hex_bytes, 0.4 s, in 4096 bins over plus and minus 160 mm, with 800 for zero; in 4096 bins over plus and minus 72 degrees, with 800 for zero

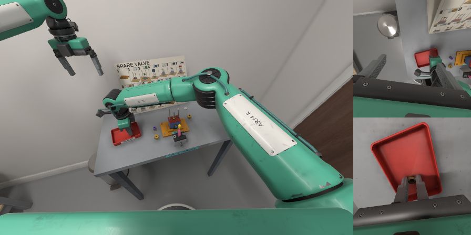R -246 504 382, 0 100 0, -31 0 95, 17. L -383 227 484, 0 100 0, 100 0 2, 110. Camera 529, 0 72 69, 100 0 0

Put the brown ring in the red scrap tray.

7FF804845800800800E2E800800800800800800000
